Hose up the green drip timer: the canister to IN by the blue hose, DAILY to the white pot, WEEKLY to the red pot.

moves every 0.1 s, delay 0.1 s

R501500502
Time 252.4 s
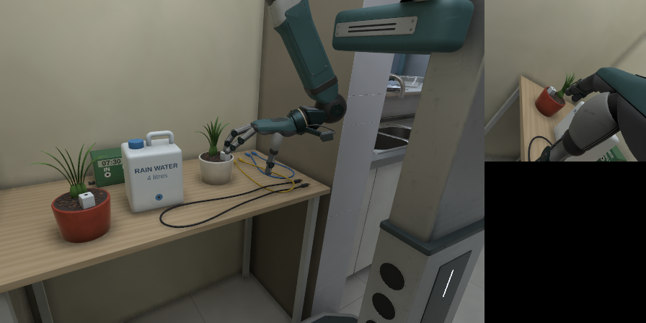C520 R508556415453588490413452490096t515488623i521606624m504606625e521443421

Rm500498500
Ri498500500m500481499
Ri496500500m500456485
Ri495500500m501445462
Rm502458456
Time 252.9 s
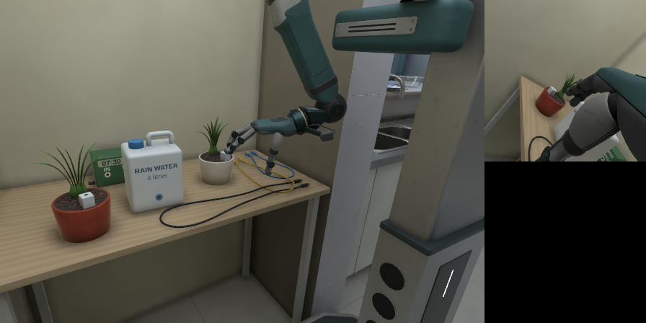C520 R508555415453588490413452490092t515488623i519605624m504585623e521443421

Ri498500500m502481468
Rm501495486
Rm501499494
Rt500501500i499499500m500500496
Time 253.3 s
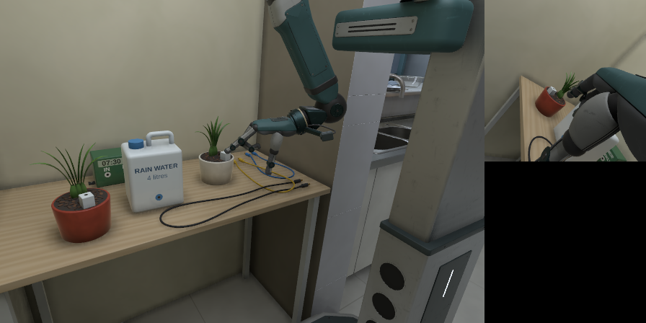C520 R508555415453588490413452490071t515488623i516605624m506543579e521443421

R499500507499502502500t500511501i499489501m500500497
R497500514497504506500t500514501
R493497522496507509500t500514499i500486496m500500499
R489493530495510511500t500511493i500487489
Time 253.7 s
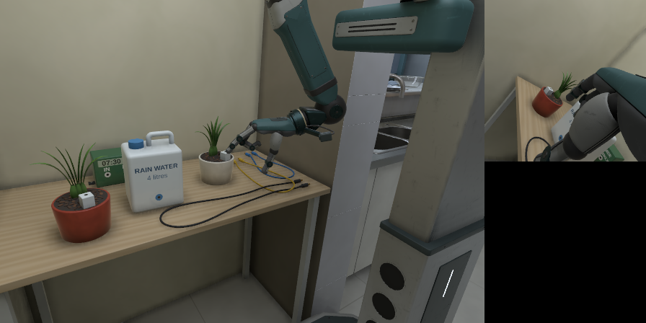C520 R507555417450586490414449493058t515497624i515596625m506543575e520445423

R487487537495512511500t500513485i501486483
R488484543495513510500t501511484i501492488
R489479547495514508500t500504491i501497493
R489474548495514506500t500503497i500498500
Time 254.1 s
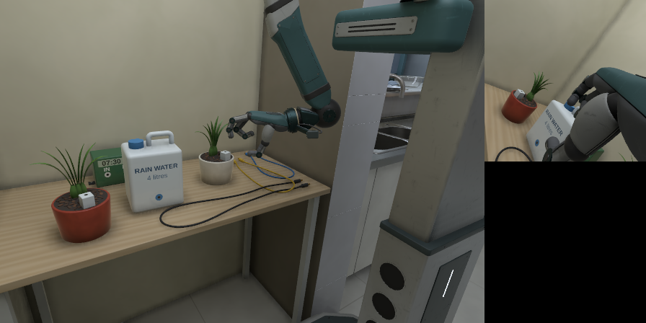C520 R501550430437577492423437511032t516514612i516579610m506543574e520448435

R492470547495513503500t500511498i501490498m500500497
R496468547496512501500t500505499i500496499m500500499
R500468548496512498500t501511496i502490496m500500497
R505470549495513495500t500495499i499506500m500500502
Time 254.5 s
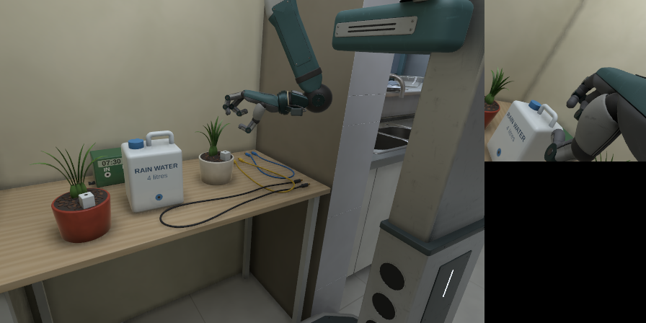C520 R496538448432573499430435529021t516521607i517572607m506544573e521436450

R509471550494513493500i499506501
R513471550494513492500
R516472550494513491500
R519473551494513491500
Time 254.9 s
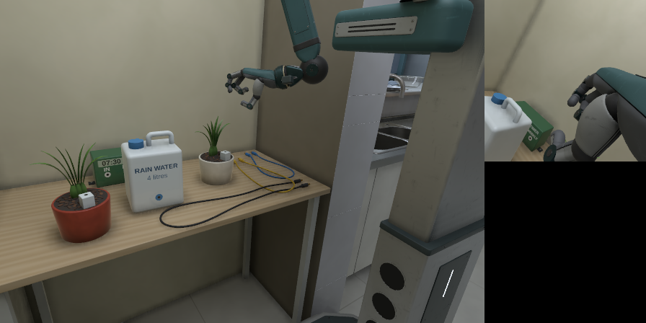C520 R497525466440580505431445547027t516518607i516577608m506543574e530414462

R522474551493514491500
R525475550492514491500
R527475549493513492500
R528475549493513493500
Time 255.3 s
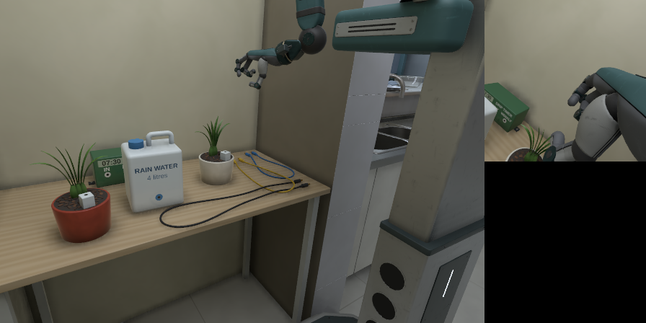C520 R504515485452588507436459565028t516517607i516577608m506544574e546393469

R530476548493514494500
R533475546493514495500
R536475545494514496500
R537475544494514497500
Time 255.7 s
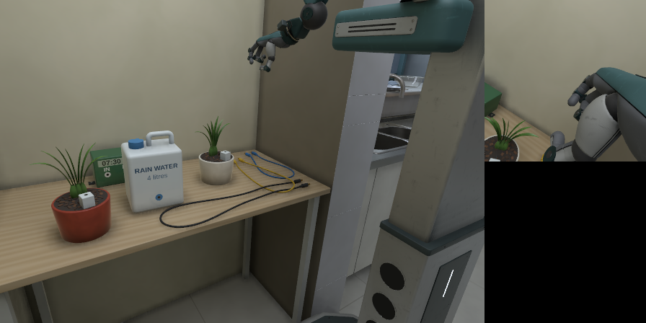C520 R513504503462592507447472580028t516517607i516577608m506544574e565378469

R537476543495513497500
R537476541495512498500
R534480535496511498500
R529485528497508499500
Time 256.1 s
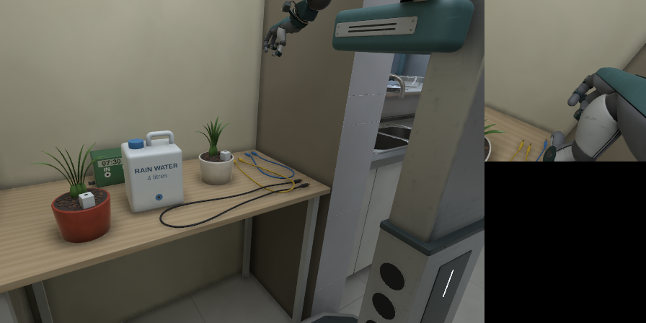C520 R525494518467594506463481591028t516517607i516577608m506544574e580369466

R521491520498505499500
R513496512
hold
hold
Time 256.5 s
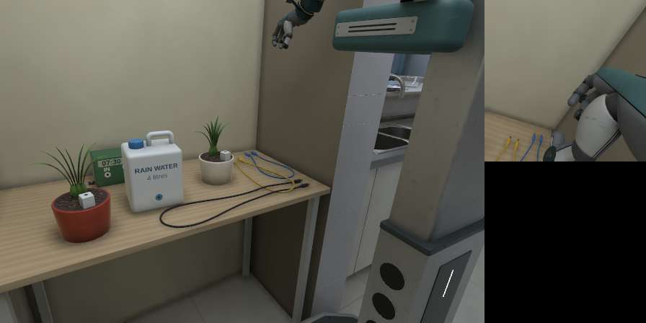C520 R531489525469595506470485594028t516517607i516577608m506544574e585367464

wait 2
R507501505
R508501506
R510501506
R510501506500500500500
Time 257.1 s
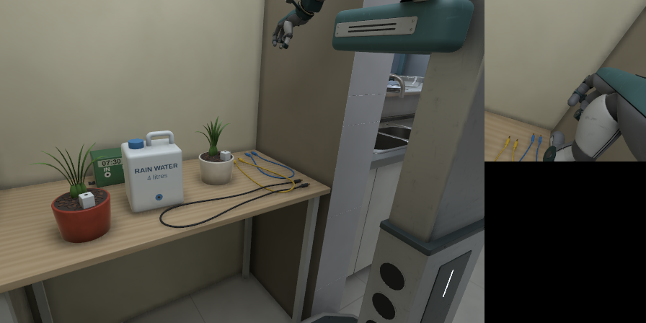C520 R531489526469595506470484594028t516517607i516577608m506544574e585367464

R509501505
R508501505500500501500
hold
hold
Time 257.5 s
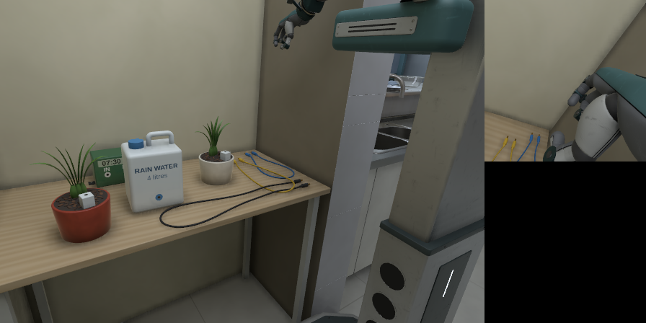C520 R532490526469595507471484594028t516517607i516577608m506544574e585367464

hold
R507502504
R507507504e500507500
R507514504e500515499
R507521504e500521500
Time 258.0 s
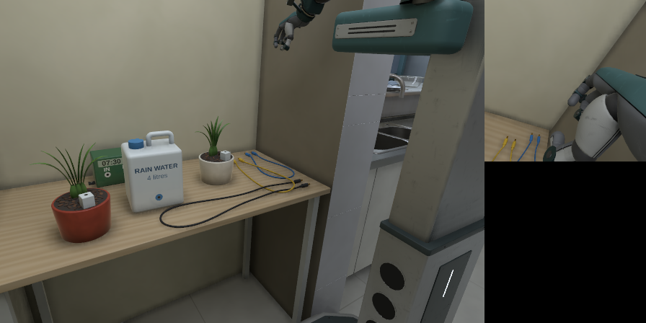C520 R532492526469595507471484594028t516517607i516577608m506544574e585368465

R507525504e498523503
R506527504e497524505
R506525504e498523503
R506524504e499522502
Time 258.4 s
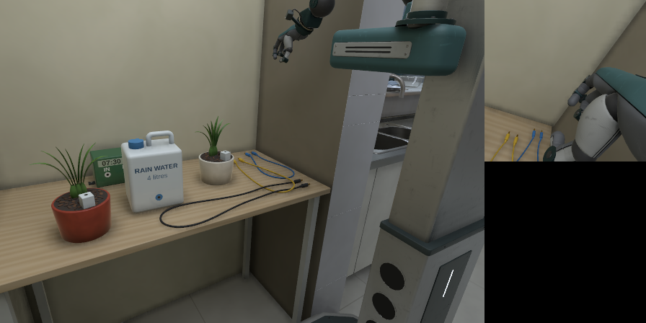C520 R532502526469595507471484594028t516517607i516577608m506544574e584377466

R507521503e500521500
R507521503e500521500
R507521504e500521500
R506522504e500522500
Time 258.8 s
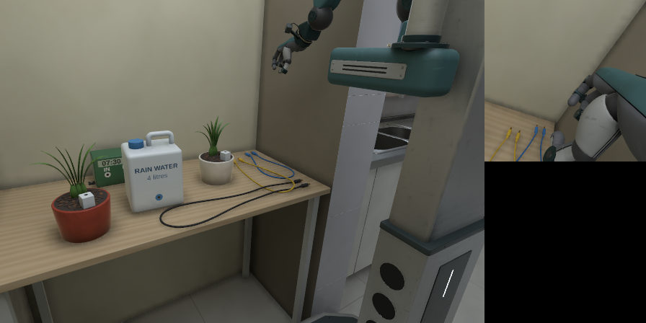C520 R532511526469595507471484594028t516517607i516577608m506544574e584386466

R506523504e500523500
R506523504e500523500
R507522504e500522500
R507521504e500521500
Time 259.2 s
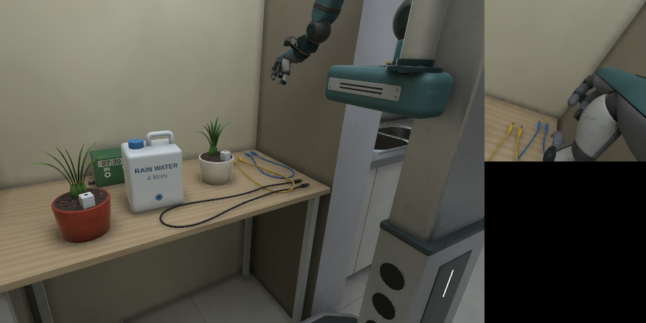C520 R532520526469595507471484594028t516517607i516577608m506544574e584396466

R506521504e500521500
R506519504e501520498
R506514503e503517495
R507507503e503509496
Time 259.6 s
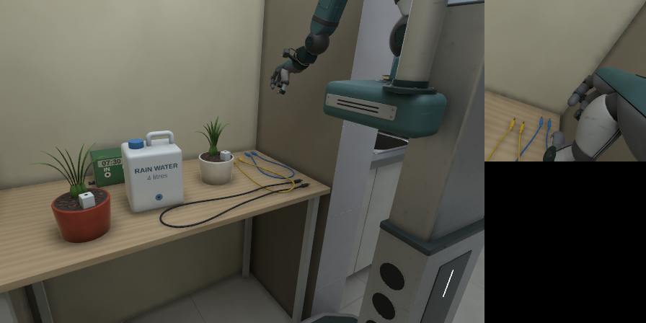C520 R532528526469595507471484594028t516517607i516577608m506544574e584405465

hold
hold
hold
hold
